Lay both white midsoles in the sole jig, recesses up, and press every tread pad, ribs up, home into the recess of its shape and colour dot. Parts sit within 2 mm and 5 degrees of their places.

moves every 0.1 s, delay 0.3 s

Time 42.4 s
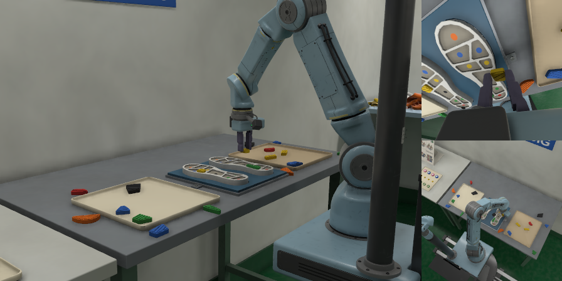C512 R524583597501600501580499561021e556480542

hold
hold
hold
hold
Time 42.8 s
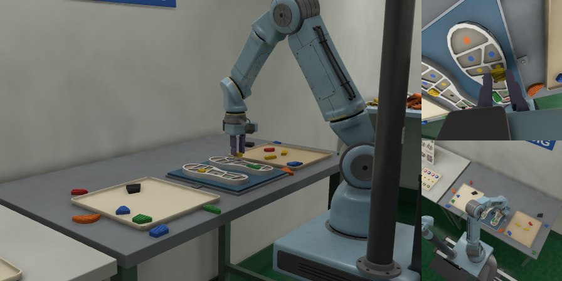C512 R521585596501600500579499561021e553482542

hold
R500504500500498500500
R501507500500497499500
R501508500
R500506500
R500505500
R500505500
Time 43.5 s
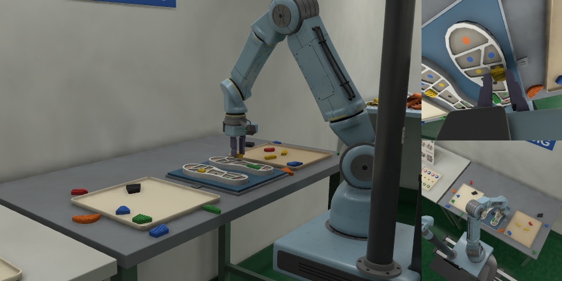C512 R521587596501600500578499563021e552482543

R500505500
R500506500
R500506500
hold
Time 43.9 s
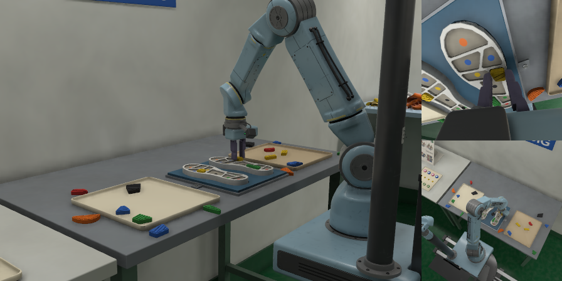C512 R521589596501600501578498563021e551483544

R500503500499500500500
hold
hold
R500501500500500500514
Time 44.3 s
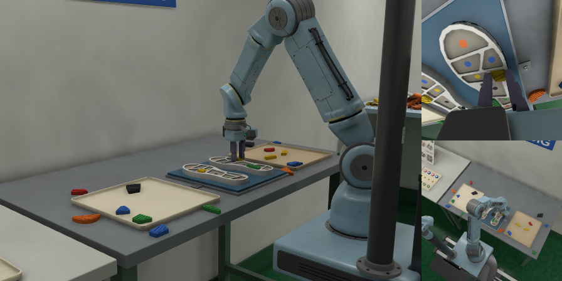C512 R521590596501600501578499563021e550483544

R499500499499500500507
hold
R500499500500500500500
hold
R500500500
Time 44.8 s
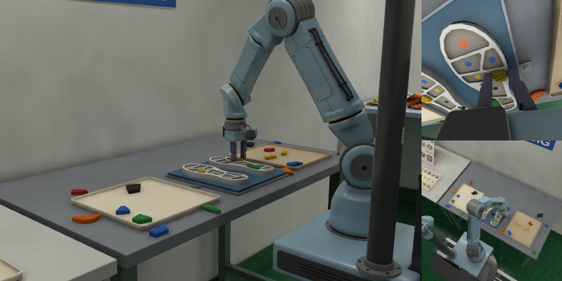C512 R521590596501600500578499563031e550483544

hold
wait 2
R502492502500498500500
R505485505500494500500
R514484512500484500500
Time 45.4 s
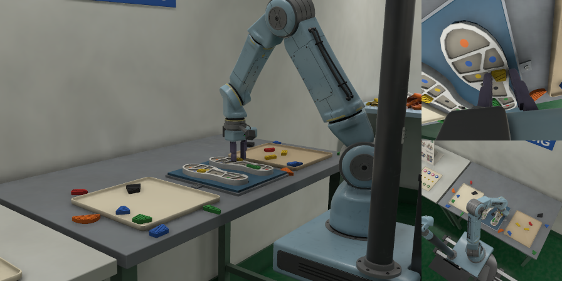C512 R521590596501600500578499563029e550483544

R522488520500473500503
R530491527500465500503
R533494530499461500496
R534498531499459501500
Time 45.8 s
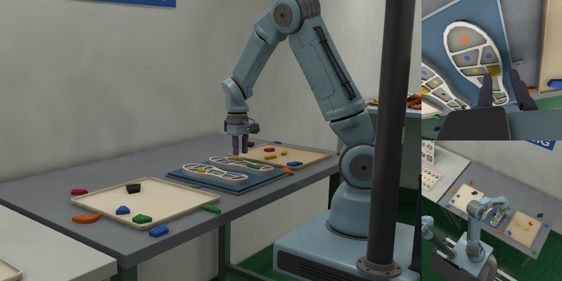C512 R523585599501600500570499572029e555481545

R534501531500459501500e514501520
R534503530501460501500
R532506529500461500500
R528510525500467500500
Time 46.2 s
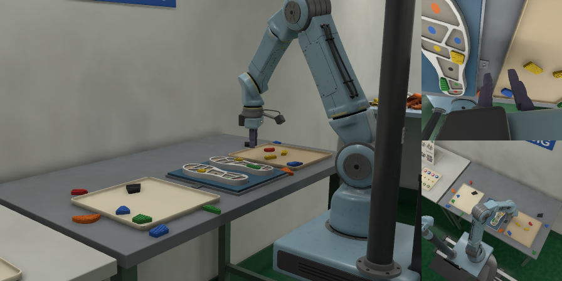C512 R537582611501600500521500598026e563480553

R522514520500474501500
R513514511500484501500
R505512504500494500500
R501507500
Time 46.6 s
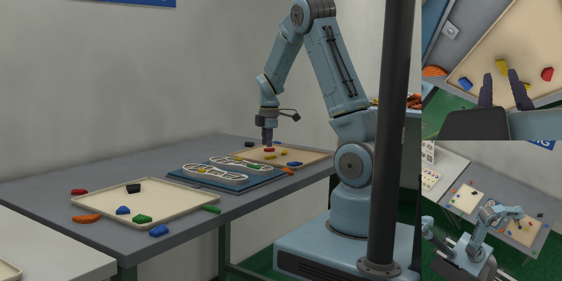C512 R551585624501600500465500594026e568482563

R500503500
hold
hold
R500506500
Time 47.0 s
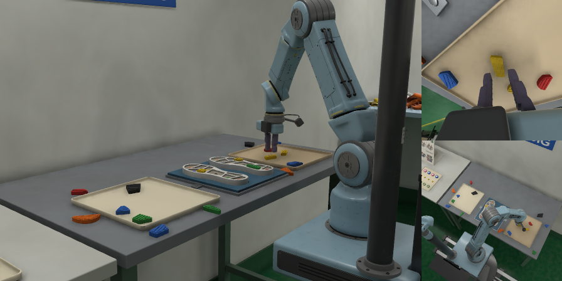C512 R555590626500600500452500588026e569484568

R500512500
R499512500
R499508501501500500484
hold
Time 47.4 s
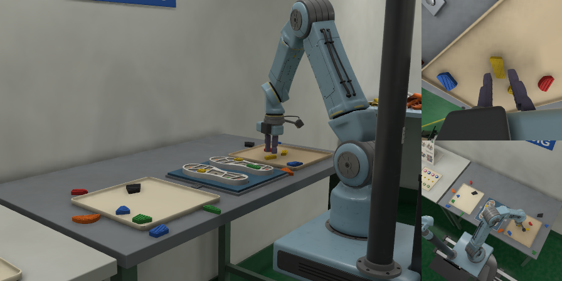C512 R555592627500600500452500588026e569484568

R500501502
R500500501
hold
hold
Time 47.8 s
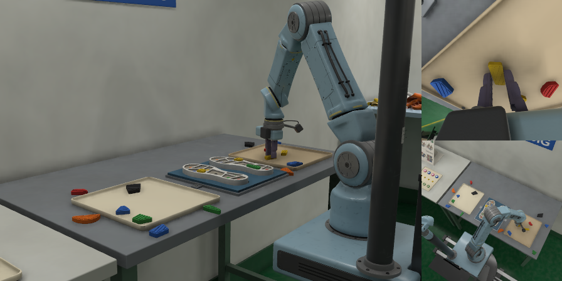C512 R554595627500600501452499588019e568486571

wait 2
R497493497500499500500
R492486493500498500500
R482483482500495500500
R472484471500491500500
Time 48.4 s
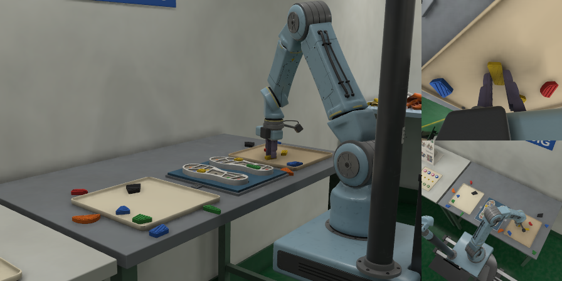C512 R554595627500600501452499588019e568486571

R464485461499488500500
R459487457499487500500
R457490456500487500500
R457492455500487500500
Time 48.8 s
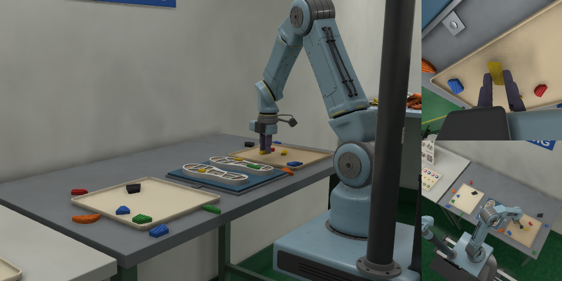C512 R547588620500600501445499584019e568482563

R458494455500487500500e490497479
R457495455500486500500e489498481
R458497456499487501500e488500484
R460498458499488501500e487502487
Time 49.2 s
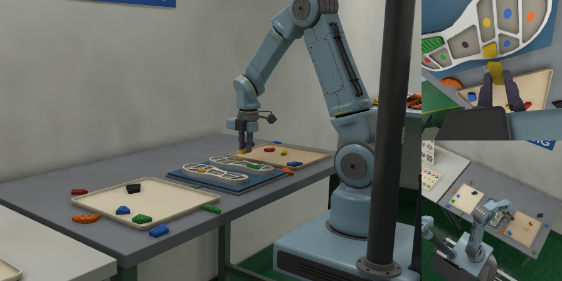C512 R526583598500600501428499569019e565478550

R464500463500489500500
R471503470500491500500
R482507482500494500500
R492509492
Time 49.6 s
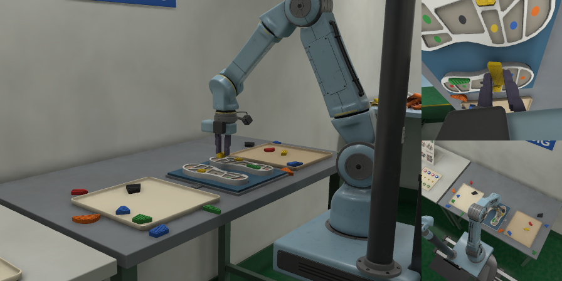C512 R510582582499600501417499556019e561479545

hold
R500502500500500501500
hold
hold
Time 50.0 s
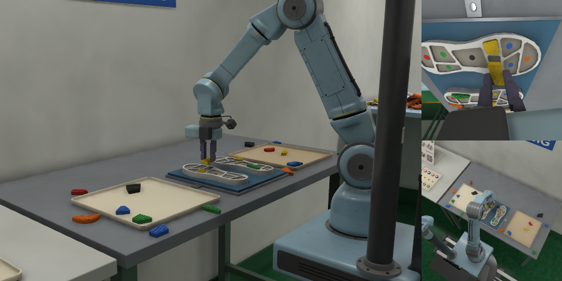C512 R502585573500600501412499548019e556480543

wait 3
R500503500
R500507500
R500508500
R500506500
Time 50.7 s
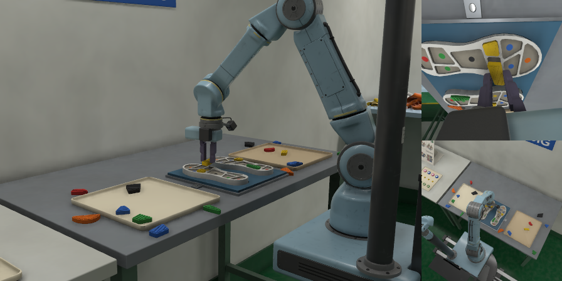C512 R502585573499600501412498548019e556480543

R501505500
R500505500
R500506500
R500506500
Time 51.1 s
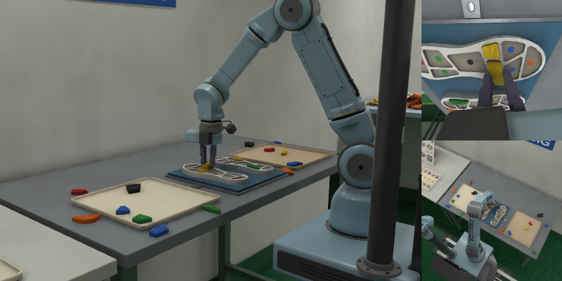C512 R502588573499600501412498548019e554481544

hold
R500503500500500499500
hold
hold
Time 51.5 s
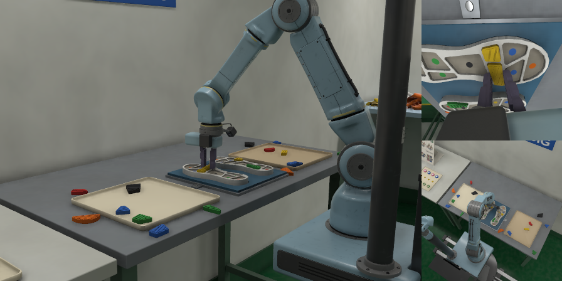C512 R502590573498600501412498548018e554482544

R501502500500500499515
R501500500500500499507
hold
hold
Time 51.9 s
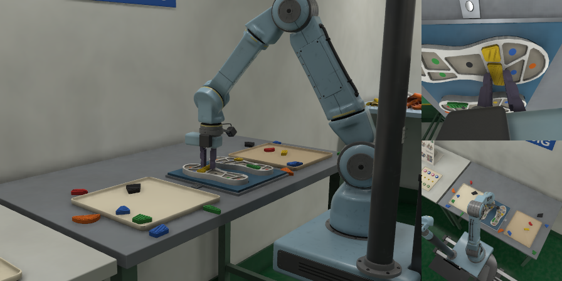C512 R502590573499600501412498548018e553482544

hold
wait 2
R501492497500499500500
R501486493500497500500
R501485479500489500500
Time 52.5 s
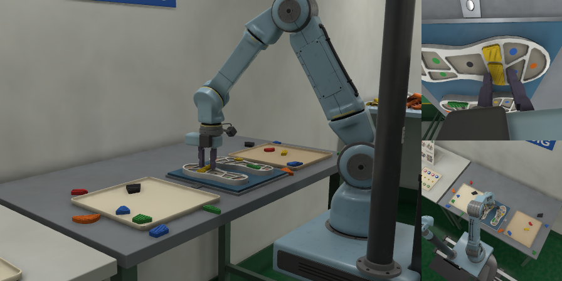C512 R502590573499600501412499548025e553482544

R501489463500481500503
R502492451500475500503
R502495447500472500496
R502498445500471500500
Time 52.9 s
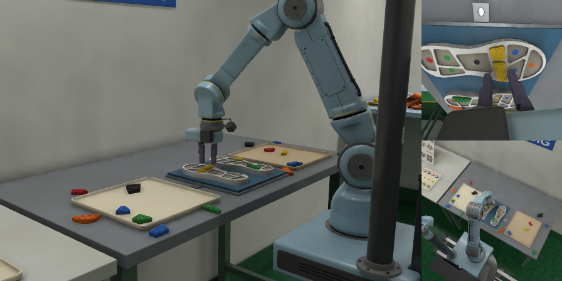C512 R502585566499600501407499537026e559479540

R502500444500471500500
R502502444500472500500
R502503444499472500500
R503505446499472499500
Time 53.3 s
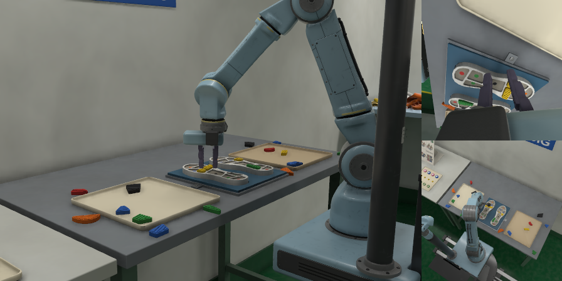C512 R503583546499600501400499502024e562477534

R502507449500474499500
R501510456500477500500
R501512465499482500500
R501513480499490500500
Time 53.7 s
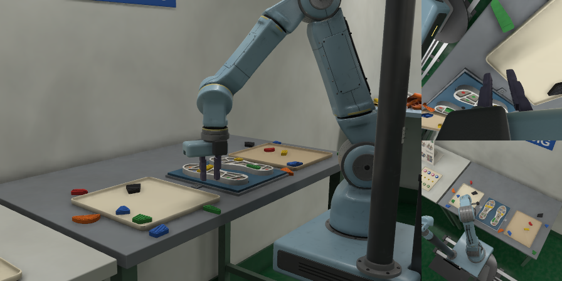C512 R504584522499600501408499460024e562476529

R500512492500496500500
R500508498500499500500
hold
hold
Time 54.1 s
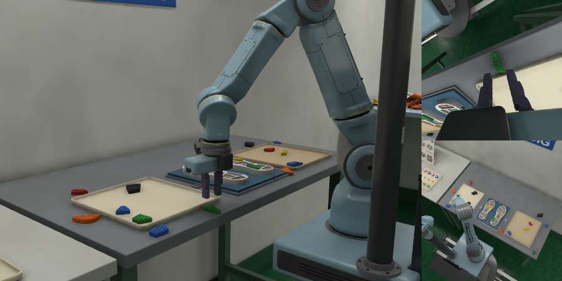C512 R504589507499600500422500437024e557478525

R500500501
hold
hold
hold
hold
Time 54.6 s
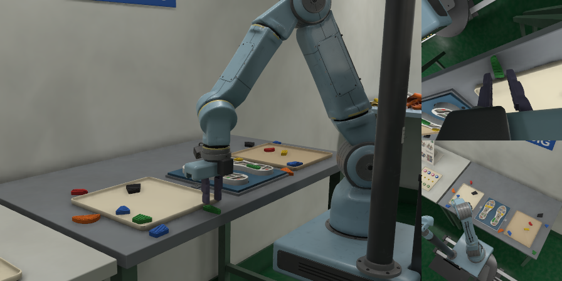C512 R504591506499600500423500436024e555479525

R500506500
R500512501
R499512501
R499508500500500500485
R499504499
R499501499e500501496
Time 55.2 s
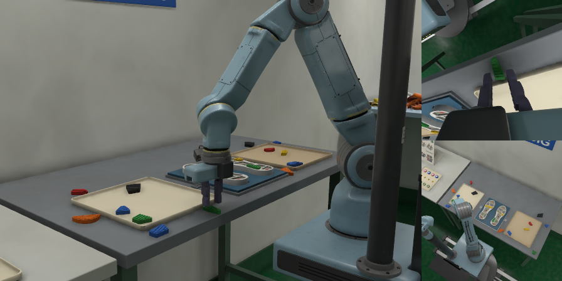C512 R504594506499600500423500436024e552480525

R499500499
hold
hold
hold
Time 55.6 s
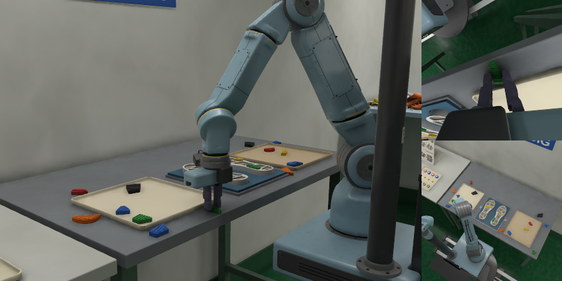C512 R504596506499600500423500436017e552481523

R500491500
R500482501500503500500
R503480510500517500500
R505485520500534500500
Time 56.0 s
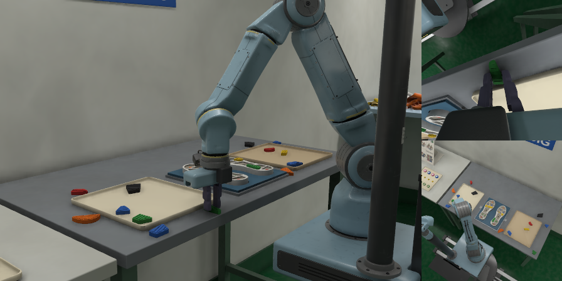C512 R504595506499600500423500436017e552481523

R507488527500545500500
R507491529500550500500
R508493531500552499500
R508494531500552499500
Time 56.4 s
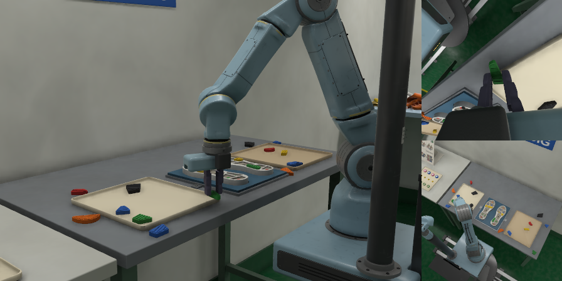C512 R506587514499600500403499475017e561477525

R508494532500553500500
R507495532500553500500
R507496531500553499500
R507496531500553499500
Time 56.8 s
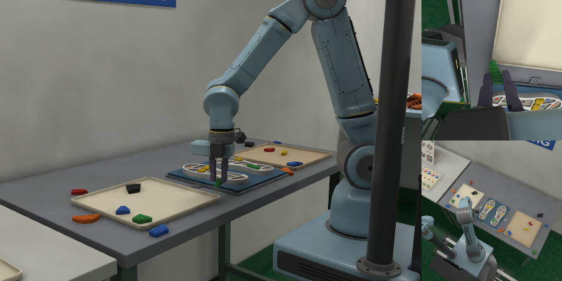C512 R509585525500600500410500543017e565475526

R508496531501553500500
R508497531501553500500
R508499531500552499500
R507500529500549499500
